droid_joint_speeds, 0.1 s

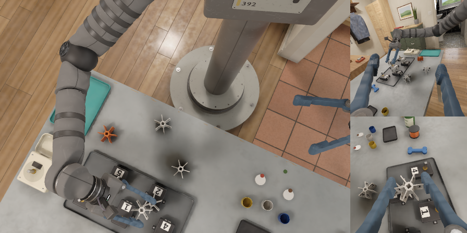R joints 41 45 -27 78 -113 88 -82, 644 -283 123, 32 69 -65, 91 -42 0, 55. L joints 9 29 4 132 -100 86 -87, 394 97 309, 15 -98 -9, -91 -10 -41, 124. Camera 538 -205 1023, -19 -1 -98, -8 100 0

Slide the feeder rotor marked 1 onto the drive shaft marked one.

[0.31, -0.06, -0.12, -0.75, 0.08, 0.15, -0.59, 0.67, 0.00, 0.00, 0.00, 0.00, 0.00, 0.00, 0.00, 0.00]
